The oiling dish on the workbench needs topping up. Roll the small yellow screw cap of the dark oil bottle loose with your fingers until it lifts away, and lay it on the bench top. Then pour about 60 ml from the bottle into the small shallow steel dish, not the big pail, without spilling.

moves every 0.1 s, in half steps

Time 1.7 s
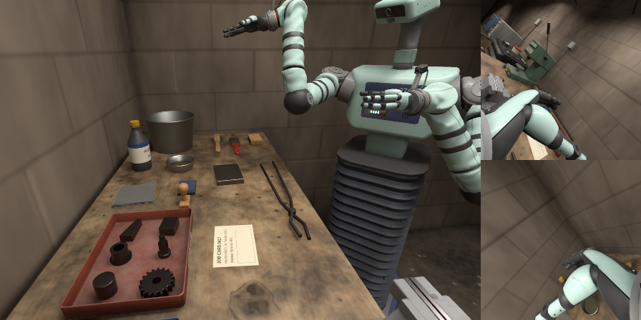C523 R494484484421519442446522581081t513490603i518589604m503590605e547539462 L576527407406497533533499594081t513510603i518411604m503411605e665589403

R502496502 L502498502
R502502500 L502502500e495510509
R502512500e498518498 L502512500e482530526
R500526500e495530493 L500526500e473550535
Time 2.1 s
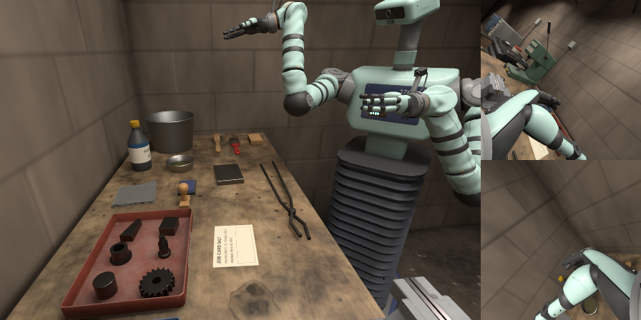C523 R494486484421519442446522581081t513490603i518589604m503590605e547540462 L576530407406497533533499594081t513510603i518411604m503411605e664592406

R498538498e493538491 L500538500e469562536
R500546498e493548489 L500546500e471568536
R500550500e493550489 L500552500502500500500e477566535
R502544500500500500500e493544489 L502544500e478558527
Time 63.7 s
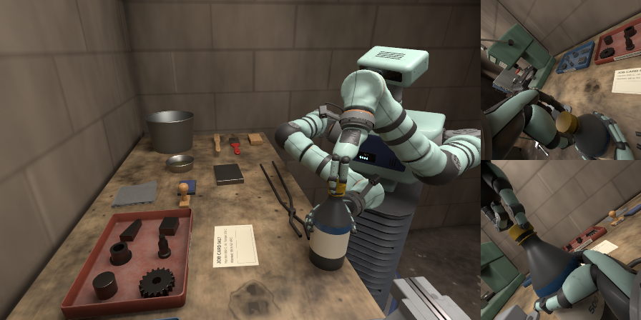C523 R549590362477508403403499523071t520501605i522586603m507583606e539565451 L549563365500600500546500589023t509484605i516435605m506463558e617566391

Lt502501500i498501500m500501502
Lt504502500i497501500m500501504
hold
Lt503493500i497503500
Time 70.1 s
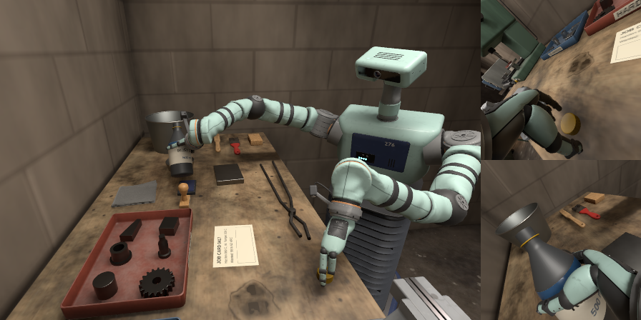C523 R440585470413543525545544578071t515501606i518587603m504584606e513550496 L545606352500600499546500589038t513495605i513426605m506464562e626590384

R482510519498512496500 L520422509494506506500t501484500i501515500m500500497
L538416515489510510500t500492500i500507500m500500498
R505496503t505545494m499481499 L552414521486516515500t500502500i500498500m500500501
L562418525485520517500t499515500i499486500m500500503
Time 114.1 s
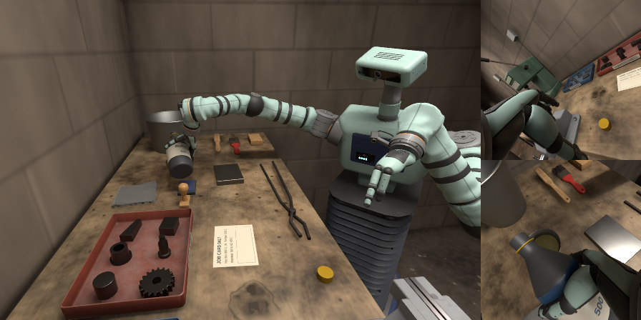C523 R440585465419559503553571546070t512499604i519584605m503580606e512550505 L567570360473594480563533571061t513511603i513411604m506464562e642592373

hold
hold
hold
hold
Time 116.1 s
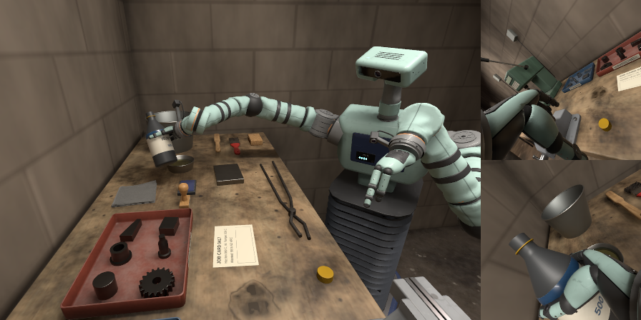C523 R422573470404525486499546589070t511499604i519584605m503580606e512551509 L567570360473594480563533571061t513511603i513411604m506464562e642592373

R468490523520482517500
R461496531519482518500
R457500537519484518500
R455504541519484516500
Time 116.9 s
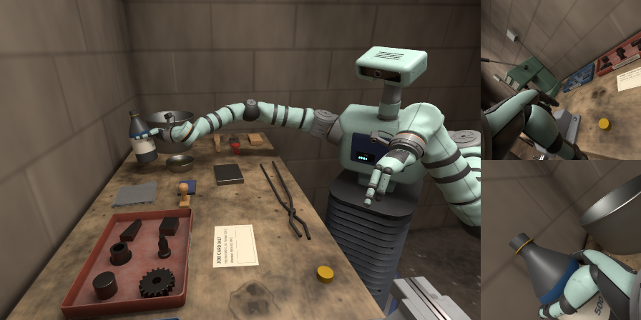C523 R400576485406509466467513593070t512499604i519584605m503580606e510558516 L567570360473594480563533571061t513511603i513411604m506464562e642592373

R464534537515486514500
R477534528510490511500
R489528519506494506500
R499514509
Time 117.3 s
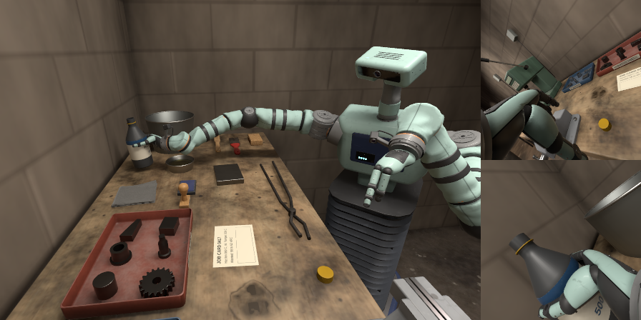C523 R394584489409506460460503591070t511499604i519584605m503580606e509565514 L567570360473594480563533571061t513511603i513411604m506464562e642592373

hold
hold
hold
R503494502502500501500
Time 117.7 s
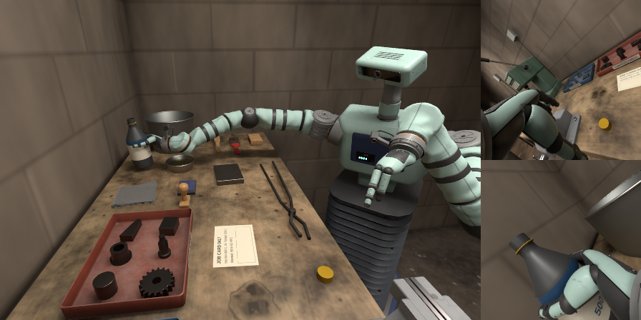C523 R394584489409506460460503592070t511499604i519584605m503580606e509565514 L567570360473594480562533571061t513511603i513411604m506464562e642592373

hold
R506494501
hold
hold
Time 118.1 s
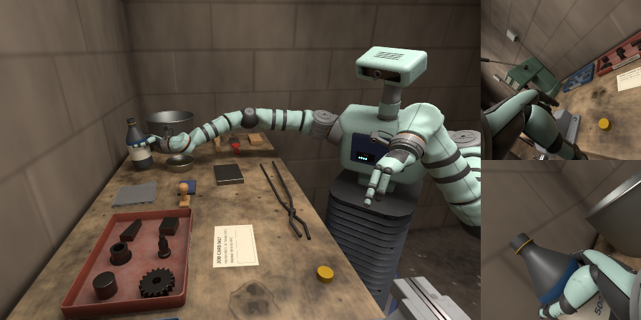C523 R394584490409506460460503592070t512499604i519584605m503580606e509565514 L567570360473594480563533571061t513511603i513411604m506464562e642592373

hold
hold
R504496500
R506500501
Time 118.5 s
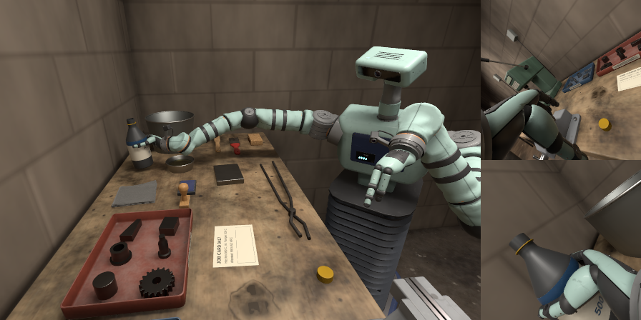C523 R394585490409506460460503592070t512499604i519584605m503580606e509565514 L567570360473594480563533571061t513511603i513411604m506464562e642592373

R506504501
R506504501
R504504500
R504504500
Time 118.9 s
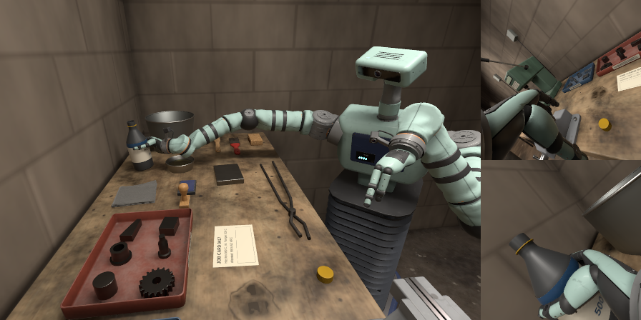C523 R394587490409505460460503592070t512499604i519584605m502580606e509567514 L567570360473594480563533571061t513511603i513411604m506464562e642592373

R507504500
R506502501
R506502501
hold
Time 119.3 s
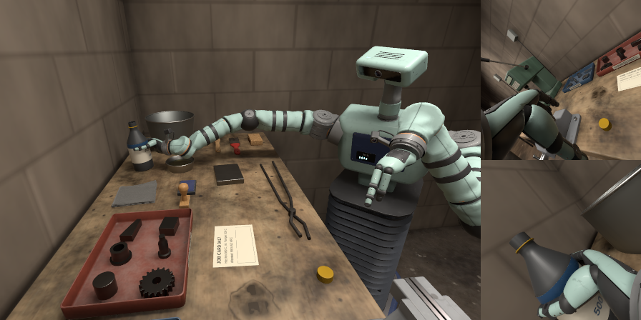C523 R395588490409505460460503592070t513499604i519584605m503580606e509567513 L567570361473594480562533571061t513511603i513411604m506464562e642592373

hold
hold
R503496499
hold
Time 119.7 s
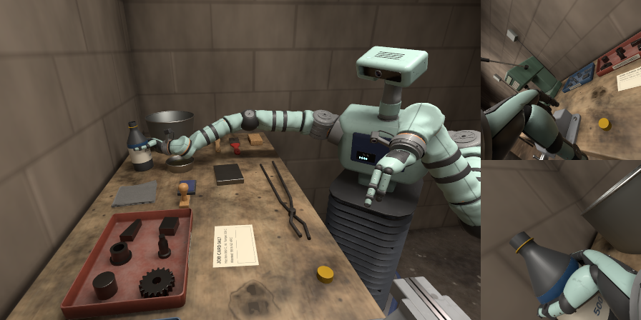C523 R395588490409506460460502592070t513499604i519584605m503580606e509567513 L567570360473594480563533571061t513511603i513411604m506464562e642592373

hold
hold
hold
hold
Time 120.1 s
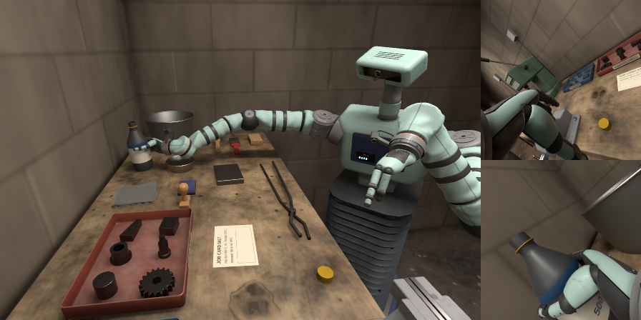C523 R394588490409506460460502592070t513499604i519584605m503580606e509567513 L567570360473594480562533571061t513511603i513411604m506464562e642592373

Rt503553487i497464499
hold
hold
hold
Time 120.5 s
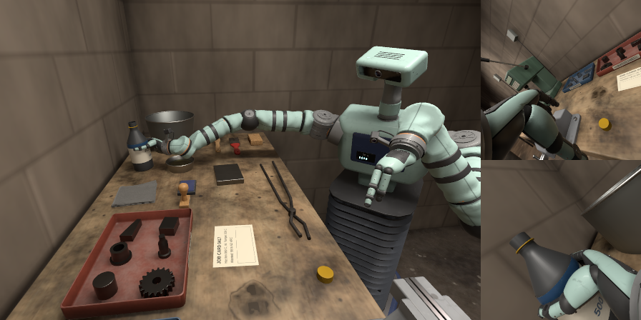C523 R395588490409506460460502592069t512499604i518582605m503580606e509567513 L567570360473594480562533571061t513511603i513411604m506464562e642592373

hold
hold
hold
hold
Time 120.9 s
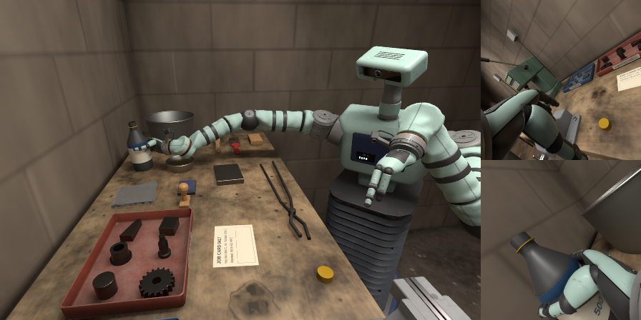C523 R394588490409506460460503592069t513499604i518583605m503580606e509567513 L567570360473594480562533571061t513511603i513411604m506464562e642592373

hold
hold
hold
Rt503552488m501475496
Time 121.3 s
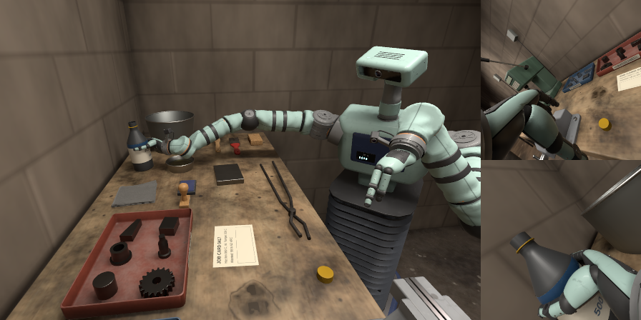C523 R394588490409505460460503592070t512499604i518583605m503580606e509567513 L567570360473594480562533571061t513511603i513411604m506464562e642592373

hold
hold
hold
hold
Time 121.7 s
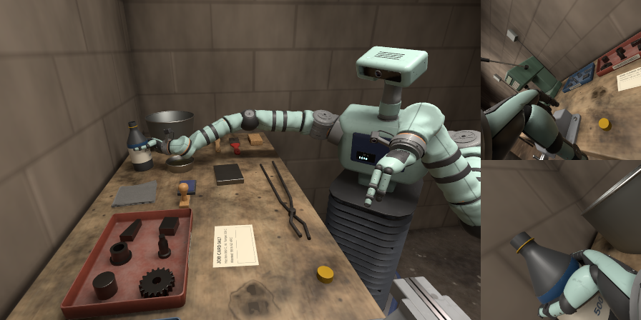C523 R395588490409506460460503592070t512499604i518583604m503580606e509567513 L567570360473594480562533571061t513511603i513411604m506464562e642592373

hold
hold
Rt502552487
hold
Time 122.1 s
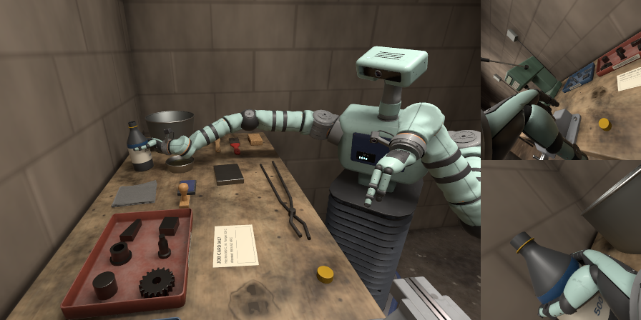C523 R395588490409506460460503592070t512500604i518583604m503580606e509567513 L567570360473594480562533571061t513511603i513411604m506464562e642592373

hold
hold
hold
hold
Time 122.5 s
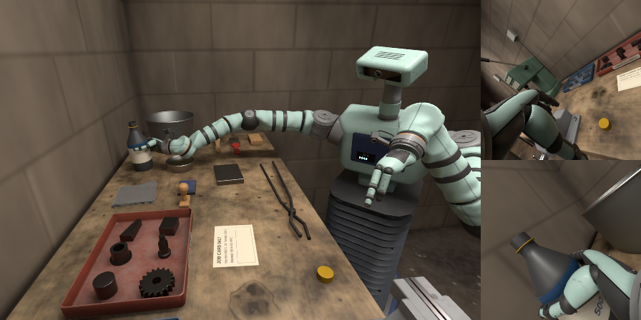C523 R395588490409505460460503592069t512499604i518583605m503580606e509567513 L567570360473594480562533571061t513511603i513411604m506464562e642592373

R504496500
hold
hold
hold
